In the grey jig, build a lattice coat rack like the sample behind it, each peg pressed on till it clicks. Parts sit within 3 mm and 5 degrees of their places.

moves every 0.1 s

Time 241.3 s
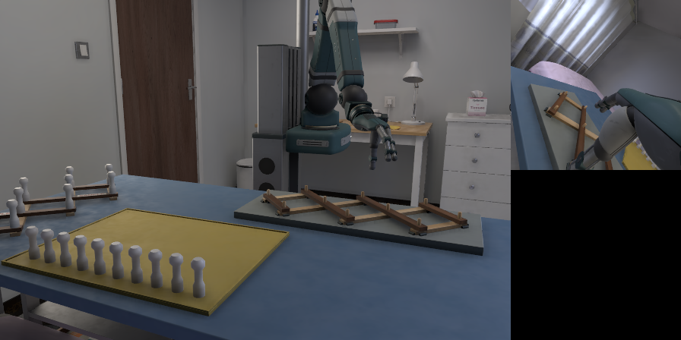C513 R572553521504592461510461409096t515488623i524605625m506606625e558443617

B506499459
B507499453
B507499447
B509499441
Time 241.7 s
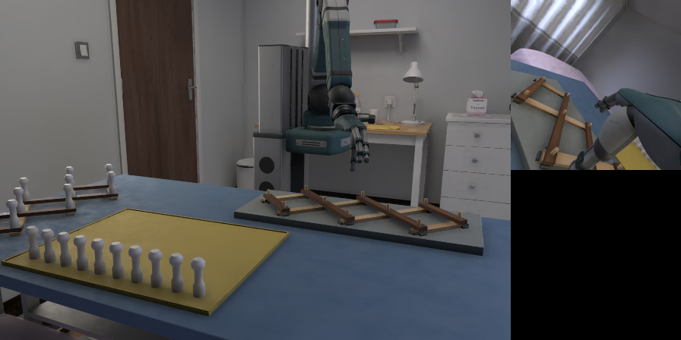C513 R555553517498592461497461408096t515488623i524605625m506606625e556443614

B509499436
R499500500 B510499432
B510499429
R499500500 B511499424
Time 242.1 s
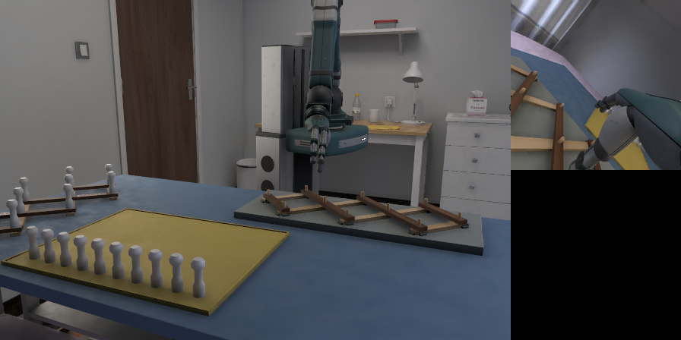C513 R530553515490592462478461411096t515488623i524605625m506606625e551443610

B511499421
B511498418
B512498416
B512498415
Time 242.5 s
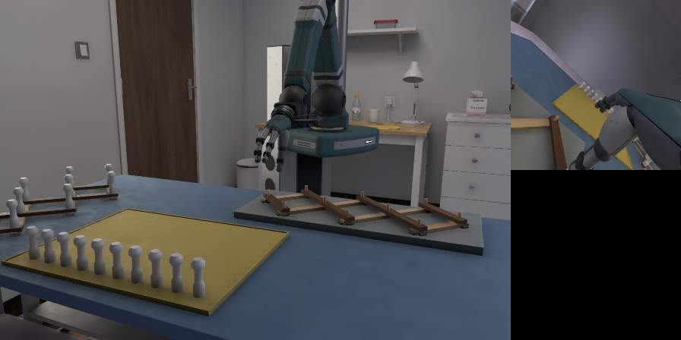C513 R501553519481592466457461419096t515488623i524605625m506606625e544443606

B512498415
B512498414
B512498414
B512498415
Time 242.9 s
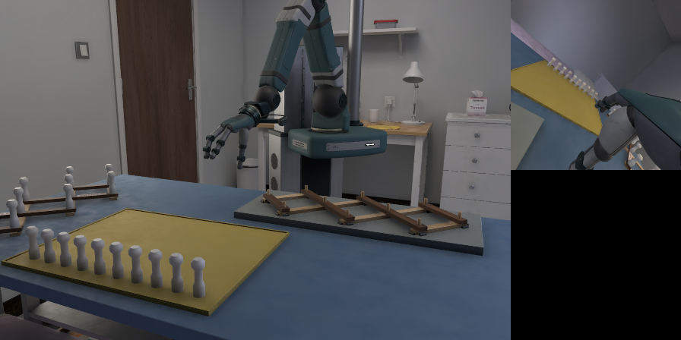C513 R472553531473592471438461432096t515488623i524605625m506606625e536443604

B511498417
B511498418
B511498420
B511498423
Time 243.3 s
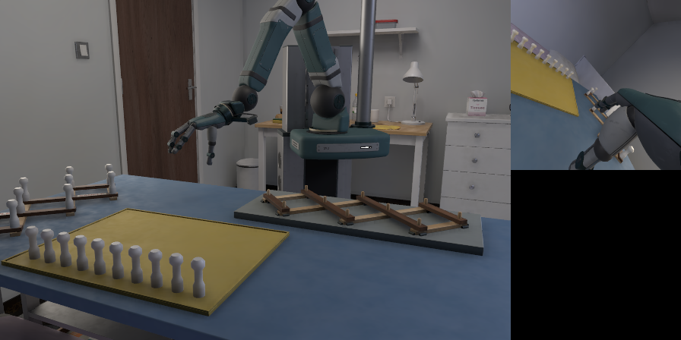C513 R449553548467592479423461449096t515488623i524605625m506606625e529443604

B510498427
B509498431
B508498435
B508498439
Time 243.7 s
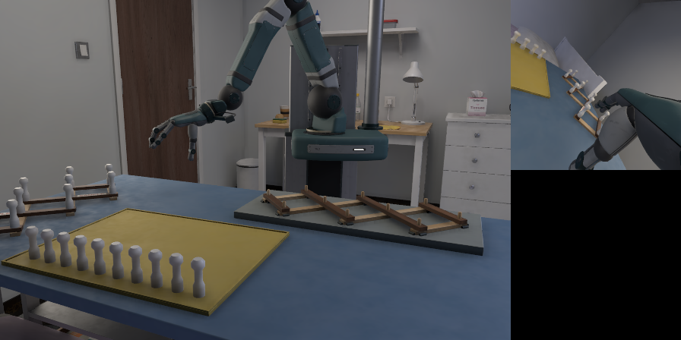C513 R433553566464592486415461466096t515488623i524605625m506606625e522443605

B507498445
R500500500 B506498451
B505498456
R500500500 B504498462
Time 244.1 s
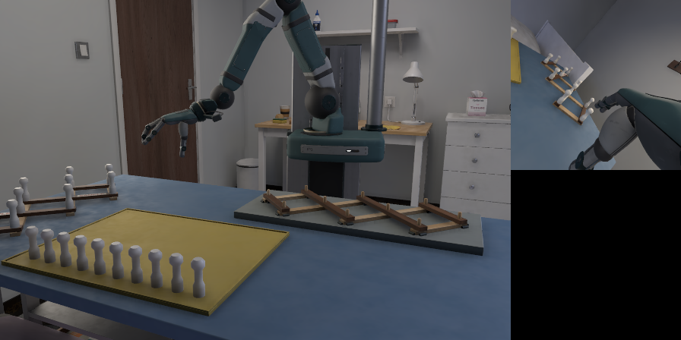C513 R425553581462592491411461478096t515488623i524605625m506606625e518443607

B503498468
B503498475
B502498481
R500500499 B501498489
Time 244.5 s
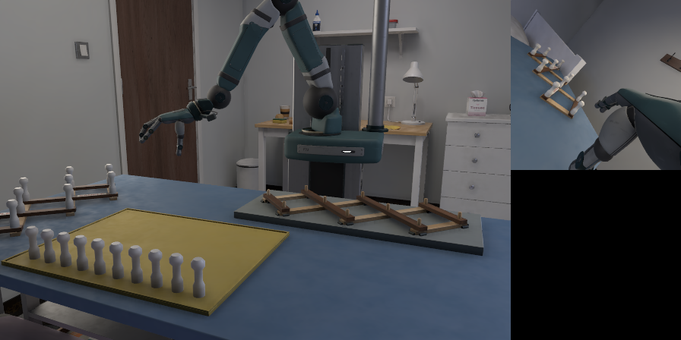C513 R422553587462592493409461483096t515488623i524605625m506606625e516443608

hold
hold
hold
R496500489500498500500t500508502i500495501m500495500 B500500500
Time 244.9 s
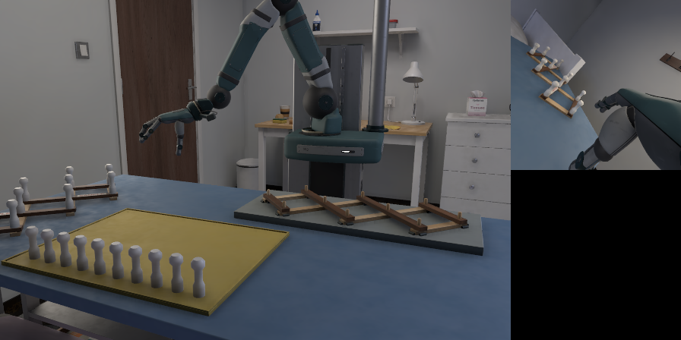C513 R421553587461592493409461483096t515488623i524604625m506606625e516443608

R491500476500495500500t500518502i500488501m500488500
R487500464500493500500m500488500
R487500457500492500500t500512500i500494499m500488500
R488500450500491500500t500510500i500493499m500488500
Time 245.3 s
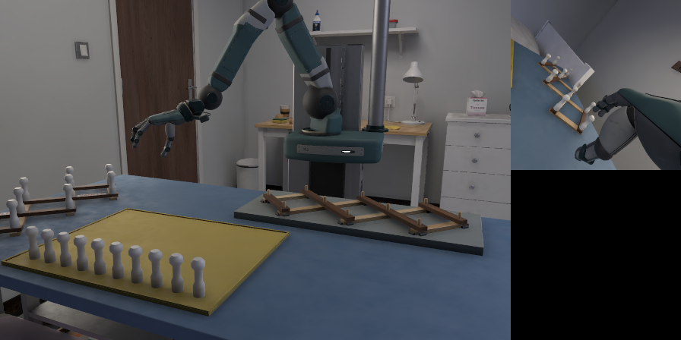C513 R416553572463592489412461474070t515507625i523592626m506591625e512445604

R489500445500490500500t500511500i500491500m500488500
R490500444500490500500t500512500i500490500m500488500
R493500444500491500500t500510500i500489500m500488500
R496499443499491500500t500507500i500489500m500493500
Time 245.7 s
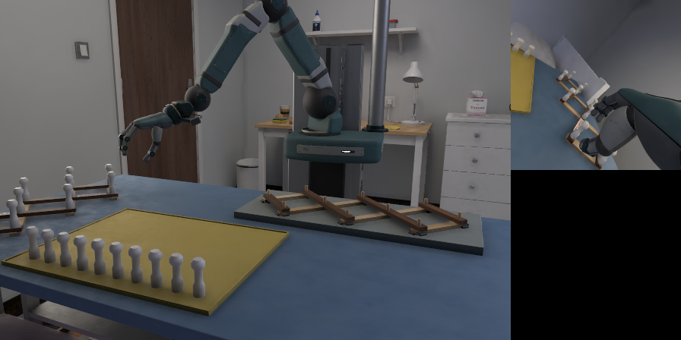C513 R412553549465592485416462462042t515520625i523578626m506575626e507449597

R498499443499491500500t500502500i500495500m500495500
R501500443500491500500t500499500i500497500m500499500
R503500443500491500500t501503499i500497499m500496499
R505500443500491500500t500500499i500498500m500499500
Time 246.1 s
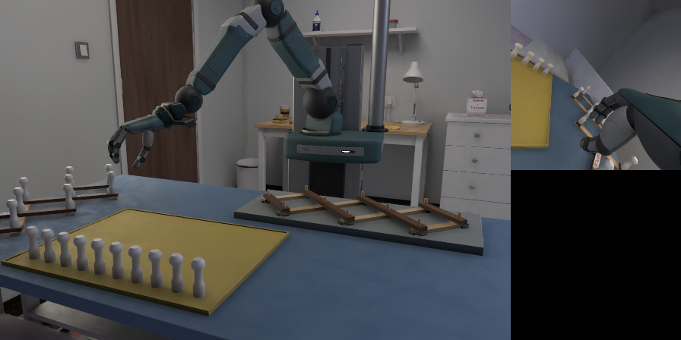C513 R412553525468593480422462451035t515522624i523572625m506572625e504454588

R507500443499491500500t500504499i500497499m500498499
R509500444499492500500t500499500i501500500m500501500
R511499445500492500500t500503500i500499500m500498500
R514499445500491500500t500504500i500499500m500498500
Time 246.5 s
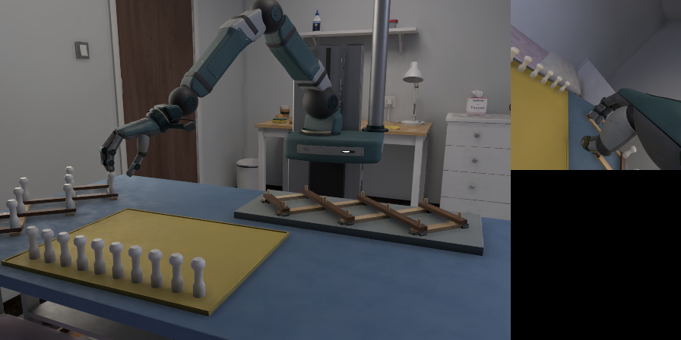C513 R416553502471593476428462441032t515524624i524571625m506571625e503459579

R516499445500492500500i500498500
R517500446499492500500t500498500i500499500m500501500
R519500446499492500500
R521500448500492500500i500501500
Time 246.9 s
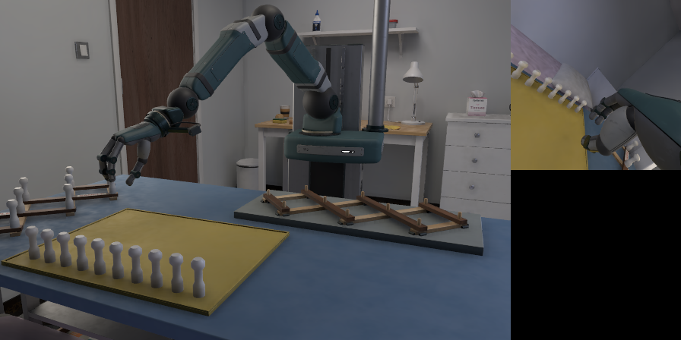C513 R423553480474593473435462434032t515524624i524570625m506571625e503465569

R523500448500492500500
R524500449499492500500
R526500449499492500500
R528500451500492500500
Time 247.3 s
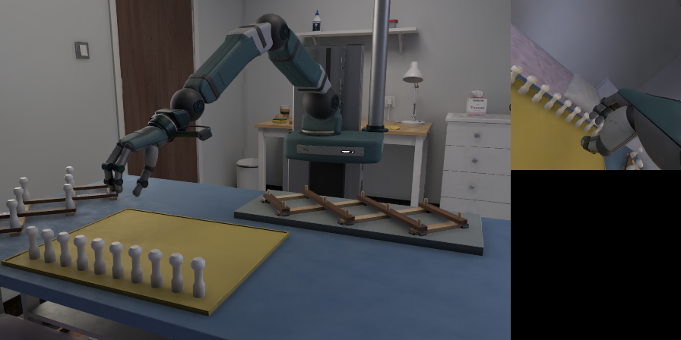C513 R433553458477593470443463426033t515523624i524571625m506571625e505472560

R529499452500492500500
R530499453499493500500
R531500454499493500500
R534500455500493500500
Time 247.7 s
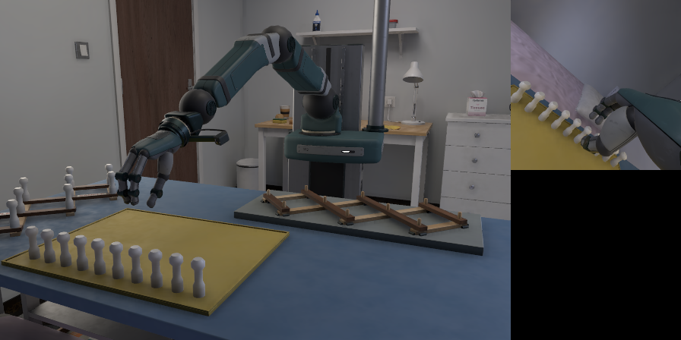C513 R446553439481593468452463421033t515523624i524571625m506571625e509480551

R535500455500493500500
R536500456499493500500
R537501458499493500500
R537502461500493500500
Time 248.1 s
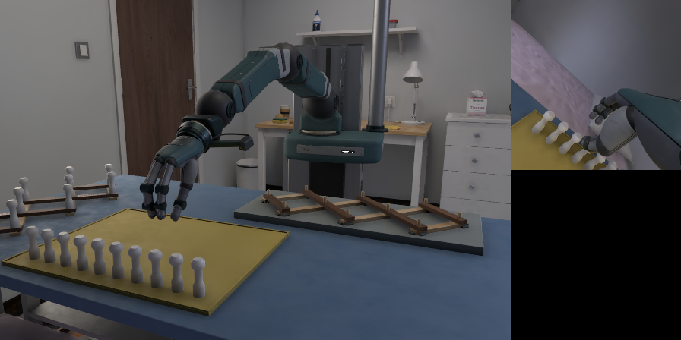C513 R461553421484593467460463416033t515523624i524571625m506571625e513492543

R536505464500493500500
R530510470499495500500
R522513478499496500500
R513513488
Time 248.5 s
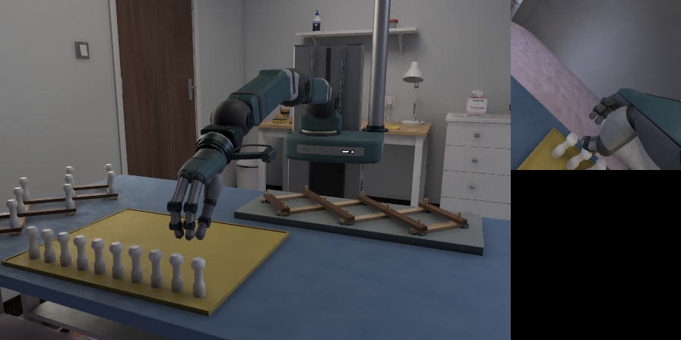C513 R472558410486593466466463413033t515523624i524571625m506571625e517507536

R506511495
R501506499
hold
hold
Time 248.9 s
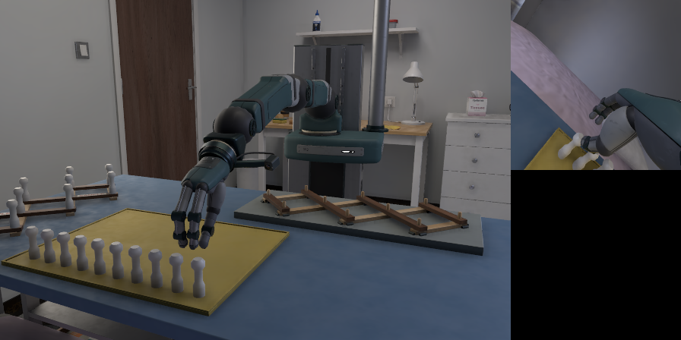C513 R472560409487593465466463414033t515523624i524571625m506571625e518511535

hold
R500508500
R500516500
R501522501
